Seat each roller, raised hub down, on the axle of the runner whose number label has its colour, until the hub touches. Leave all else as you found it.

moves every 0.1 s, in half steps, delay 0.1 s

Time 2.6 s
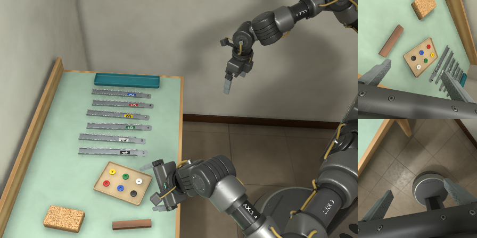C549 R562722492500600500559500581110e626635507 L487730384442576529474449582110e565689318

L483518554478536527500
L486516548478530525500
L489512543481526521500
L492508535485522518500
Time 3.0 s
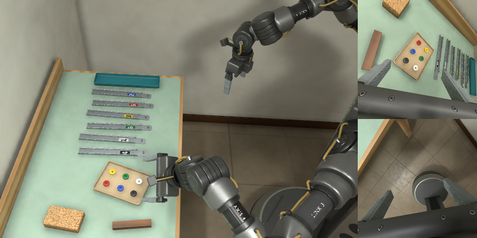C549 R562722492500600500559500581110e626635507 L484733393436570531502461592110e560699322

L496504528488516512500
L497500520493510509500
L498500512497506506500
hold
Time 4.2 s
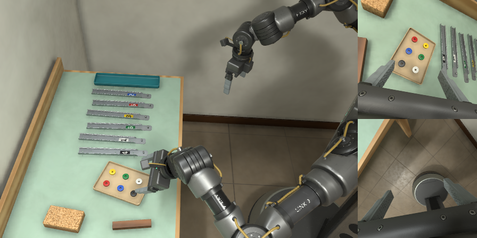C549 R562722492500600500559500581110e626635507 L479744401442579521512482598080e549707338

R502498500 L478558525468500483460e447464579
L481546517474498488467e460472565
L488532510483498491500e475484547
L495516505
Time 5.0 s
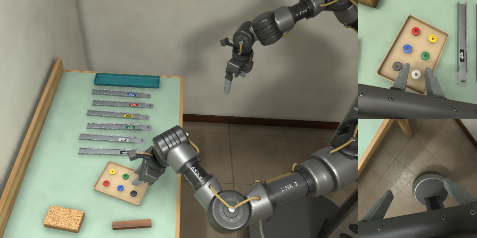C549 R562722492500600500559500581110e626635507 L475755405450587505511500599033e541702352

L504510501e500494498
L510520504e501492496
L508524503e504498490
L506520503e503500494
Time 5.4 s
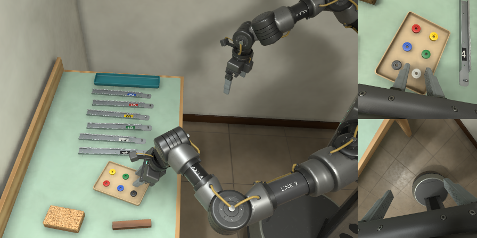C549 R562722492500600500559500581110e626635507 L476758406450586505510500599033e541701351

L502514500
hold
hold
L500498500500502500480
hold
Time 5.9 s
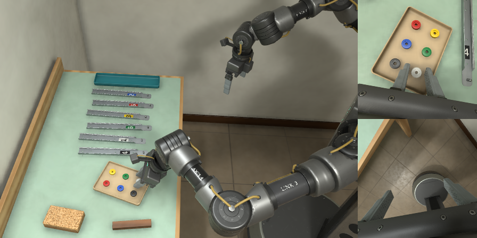C549 R562722492500600500559500581110e626635507 L477760406450587505511500599033e541702350

hold
hold
L502496500
L501476504500502500500e495480505
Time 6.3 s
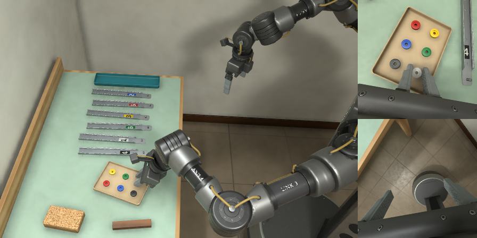C549 R562722492500600500559500581110e626635507 L477760406450587506511500599021e541701350

L501456516500506500500e493466507
L503456549500510500500e484462526
L507472584500516500500e476460549
L507490608498518500500e469460566
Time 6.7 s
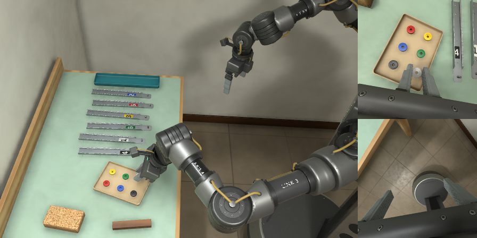C549 R562721491500600500559500581110e626635507 L477753412451587508516500599021e539695355

L506494618500520500500e472464575
L508500619500520500500e474476579
L508502615500520500500
L509506601500518500500
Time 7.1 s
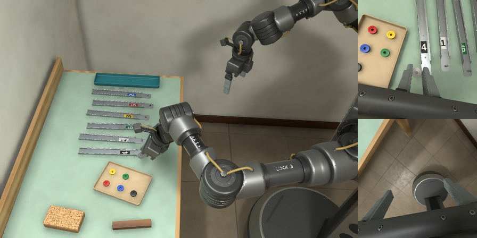C549 R562722492500600500559500581110e626635507 L479752435452587514530500596021e534689371

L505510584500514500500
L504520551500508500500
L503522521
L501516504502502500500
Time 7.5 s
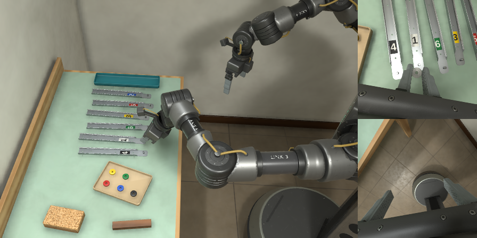C549 R562722492500600500559500581110e626635507 L480755449454587518537501593021e532691380

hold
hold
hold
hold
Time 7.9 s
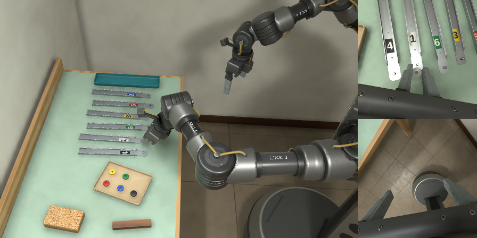C549 R562722492500600500559500581110e626635507 L480756449454587519538500593021e533692380

hold
L498498500500500502500
L493498503503500507500
L489498504504500511500
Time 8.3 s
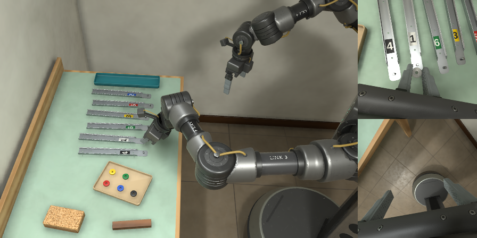C549 R562722492500600500559500581110e626635507 L479756450452585520538500593021e533692379

L489500504504500511500
L487498504504500511500
L489498506504500513500
L489500504504500511500
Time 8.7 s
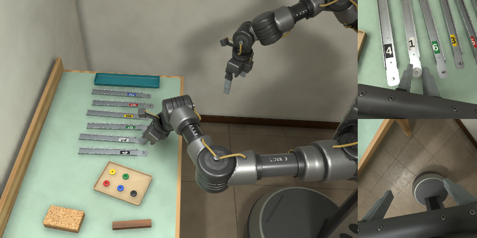C549 R562722492500600500559500581110e626635507 L477756451446581522538500593021e533693377

L491504503
L494508501502500502500
L498510502
L502512502
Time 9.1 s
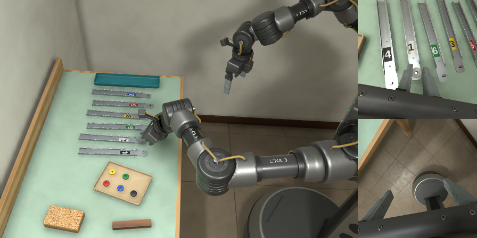C549 R562722492500600500559500581110e626635507 L475758451444579523538500593021e533695377

L502510500
L500510500
L500510500
L500508500
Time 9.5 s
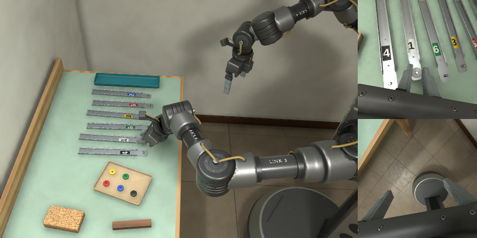C549 R562722492500600500559500581110e626635507 L475760451444579523538500593021e533696377

hold
hold
hold
L500500500500500500512
hold
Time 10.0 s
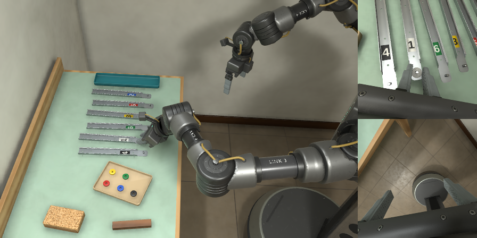C549 R562722492500600500559500581110e626635507 L475760451444579523538500593024e533696377

hold
hold
L502488498
L500466498
L499450480498496498500
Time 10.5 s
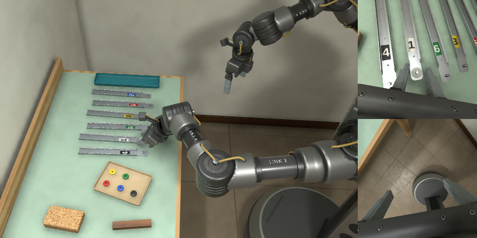C549 R562722492500600500559500581110e626635507 L476759451444579523538500593033e533695376

L498448447499490496500
L499462415499484494500
L497482392497480493500
L496496382497480493500
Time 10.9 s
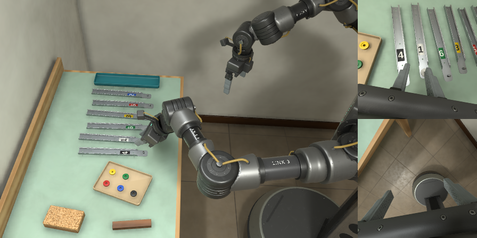C549 R562722492500600500559500581110e626635507 L475750436444581517529500596033e535691368

L494500380497480491500
L496500380499480492500
L496500382499480492500e525488433
L496502384499480494500
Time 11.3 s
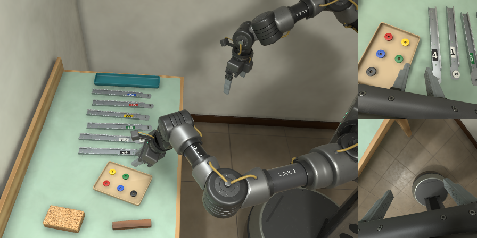C549 R562722492500600500559500581110e626635507 L474750412447584509516500599033e539690353

L497504390499482494500
L499514415499484494500
L498524447499488496500
L499526478498492498500
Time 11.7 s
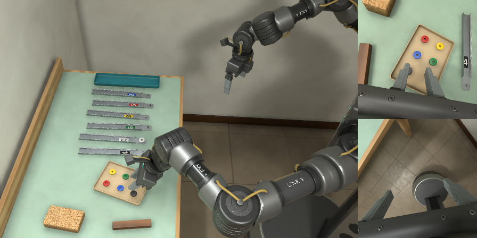C549 R562722492500600500559500581110e626635507 L473752396450586503505499600033e543690345

hold
hold
hold
hold
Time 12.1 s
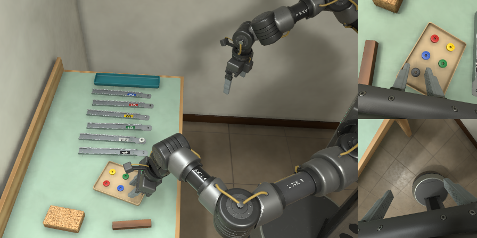C549 R562722492500600500559500581110e626635507 L473755394450587501503500600033e543690345

L500512500
L500524500
L500526500
L500520500
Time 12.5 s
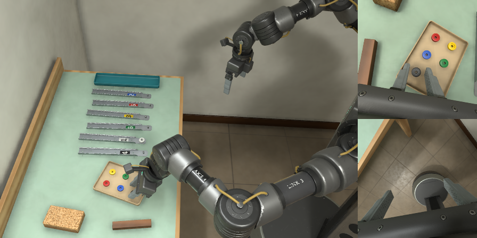C549 R562722492500600500559500581110e626635507 L473758394450587501503500600033e543692345

hold
L500504500
hold
L500500500500500500480
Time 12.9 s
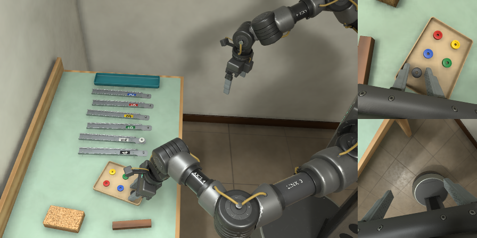C549 R562722492500600500559500581110e626635507 L473760394450587501503500600033e543692345

hold
hold
hold
L502486502500502500500
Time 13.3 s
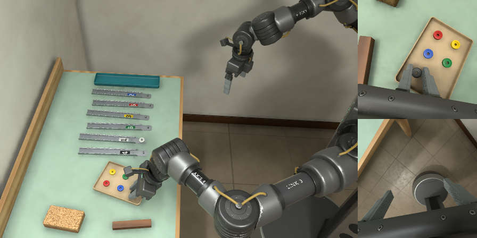C549 R562722492500600500559500581110e626635507 L473760394450587501503500600021e543692345

L503464507500504500500
L508454530500508500490
L514462565500514500500
L519480596500518500500
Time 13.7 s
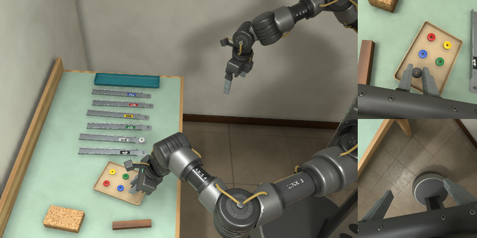C549 R562722491500600500559500581110e626635507 L474753400450586504509500600021e542690347

L521492611500520500500
L525500613500520498500
L525502613500520498500e473488569
Re498500500 L524504605500518500500e478480565
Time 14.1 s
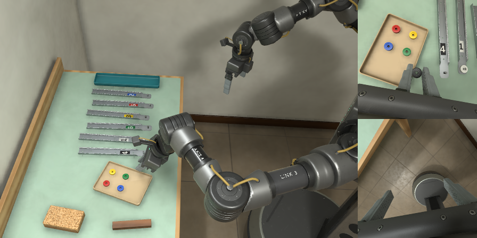C549 R562722492500600500559500581110e626635507 L479752422452587511522500598021e537689359

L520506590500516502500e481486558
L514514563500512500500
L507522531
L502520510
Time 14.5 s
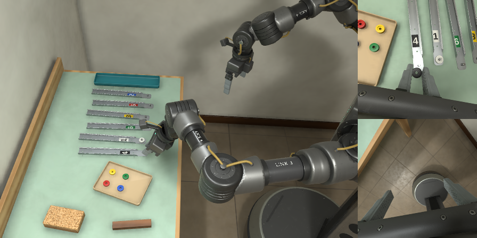C549 R562722492500600500559500581110e626636507 L482755436453587515530500595021e534688368

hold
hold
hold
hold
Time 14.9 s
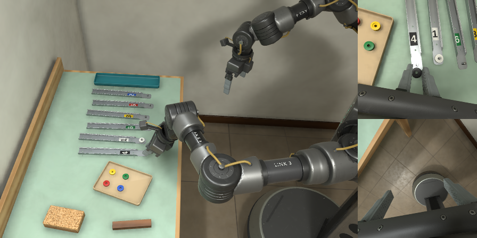C549 R562722492500600500559500581110e626636507 L482756436453587515530500595021e534689369

hold
L498500500
L496500501499502496500
L493500503499502494500
L491500505499500494500
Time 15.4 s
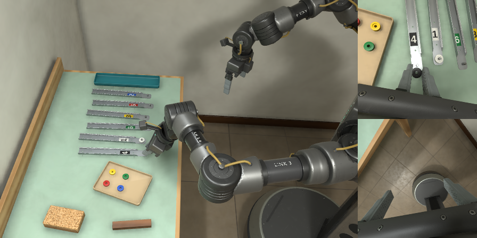C549 R562722492500600500559500581110e626636507 L482756436454588515531500595021e534689370

L491500505497500493500
L491500503497500493500
L491500503497500493500
L491502503
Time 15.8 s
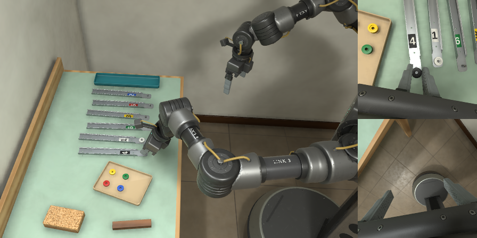C549 R562722492500600500559500581110e626636507 L480756436458590513531500595021e533688373

L491502503499500496500
L494504501499500496500
L496508501
L498510502
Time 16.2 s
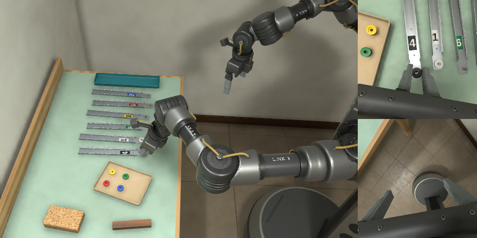C549 R562722492500600500559500581110e626636507 L478757437461591513531500595021e533688375

L500510500
L500510500
L500512500
L500514500
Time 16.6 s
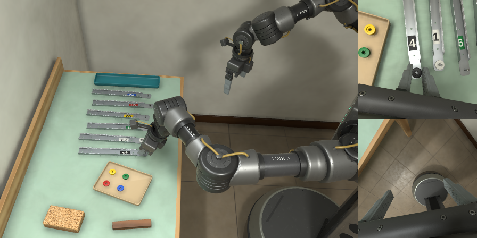C549 R562722492500600500559500581110e626636507 L478759437461591512531500595021e533690376

L500508502
hold
hold
hold
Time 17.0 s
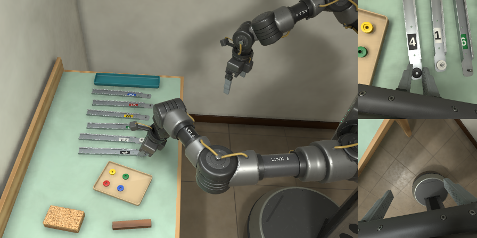C549 R562722492500600500559500581110e626636507 L478761437461591512531500595021e533690376

L500500500500500500512
hold
hold
hold
L502496500
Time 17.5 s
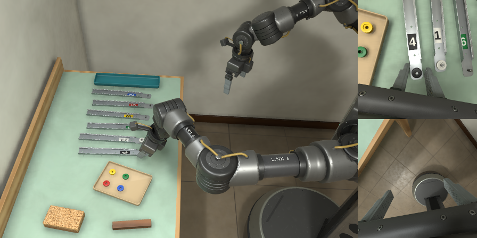C549 R562722492500600500559500581110e626636507 L478761437461591512531500595033e533690376

L500476498501498504500
L497454491502496510500
L487446470507492521500
L474456443509488532500
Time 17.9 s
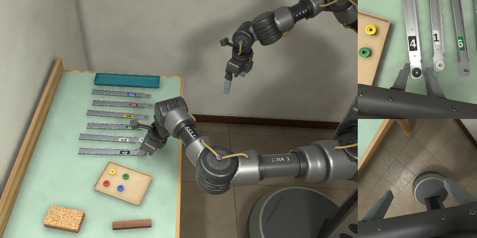C549 R562722492500600500559500581110e626636507 L477754435454588513528500596033e534688371

L465476424509486536500
L460492417508486538500
L458502417508486538500
L462504419506486537500
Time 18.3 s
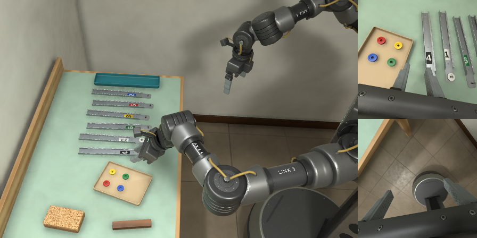C549 R562722492500600500559500581110e626636507 L469751420433573513519500598033e539691354

L473512439505490531500
L485520463503494523500e520512465
L493516483502496512500e510504485
Le505504495
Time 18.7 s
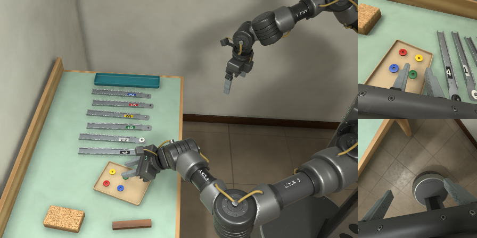C549 R562721492500600500559500581110e626635507 L465754410421561510513500599033e543694345

hold
hold
hold
hold
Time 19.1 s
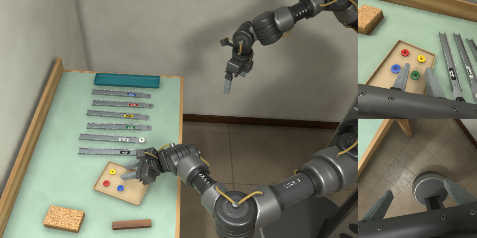C549 R562722492500600500559500581110e626635507 L465754410421560510513500599033e543695345

L500512502
L500524502
L502528500
L500520498
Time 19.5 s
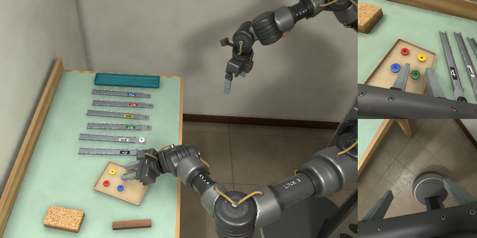C549 R562722492500600500559500581110e626635507 L465757411421560510513500599033e543696345

L500510498
L500504500
hold
L502500500500500500480
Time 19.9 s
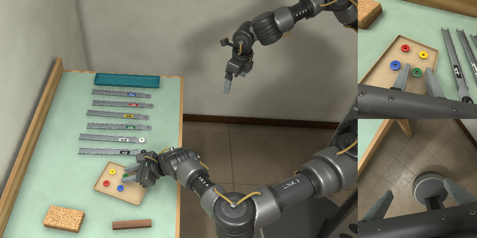C549 R562722492500600500559500581110e626635507 L465759410421560510513500599033e543697345

hold
hold
hold
L500496502
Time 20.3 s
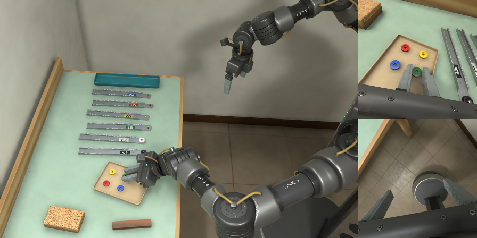C549 R562722492500600500559500581110e626635507 L465759410421560510513500599021e543697345

L500480502499498496500
L503464505498496490500
L512460512497490477500
L521470520499484469500
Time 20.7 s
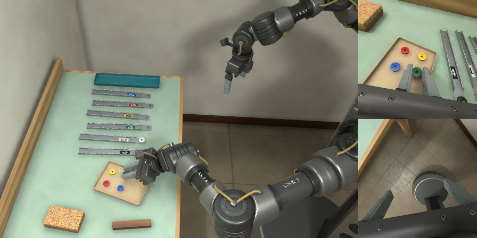C549 R562722492500600500559500581110e626635507 L466754411425566508510500599021e542694348

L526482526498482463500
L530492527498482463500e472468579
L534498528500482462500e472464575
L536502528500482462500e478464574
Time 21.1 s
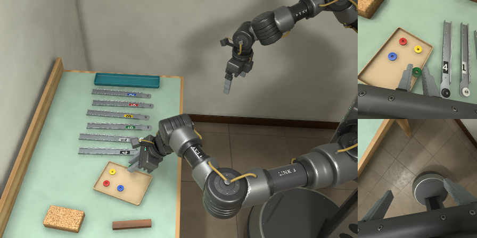C549 R562722492500600500559500581110e626636507 L472752416443582500498499600021e536688362

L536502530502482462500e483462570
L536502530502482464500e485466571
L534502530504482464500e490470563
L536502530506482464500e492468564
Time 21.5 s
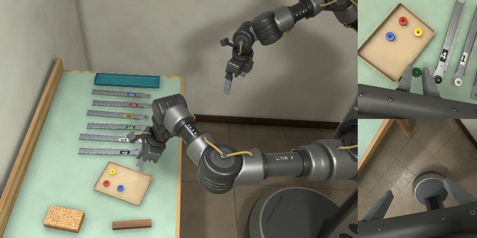C549 R562722492500600500559500581110e626635507 L479752422465594495486500599021e533682375

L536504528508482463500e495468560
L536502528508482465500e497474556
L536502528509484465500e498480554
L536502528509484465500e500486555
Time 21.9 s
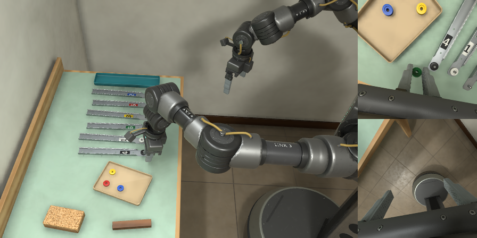C549 R562722492500600500559500581110e626635507 L486753427490599497474500596021e533676386

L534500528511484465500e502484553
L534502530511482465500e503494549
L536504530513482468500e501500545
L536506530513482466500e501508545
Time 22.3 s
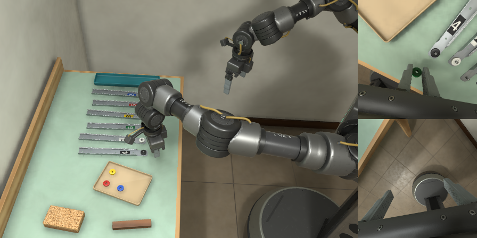C549 R562721492500600500559500581110e626635507 L493753433513599505462500593021e533675396

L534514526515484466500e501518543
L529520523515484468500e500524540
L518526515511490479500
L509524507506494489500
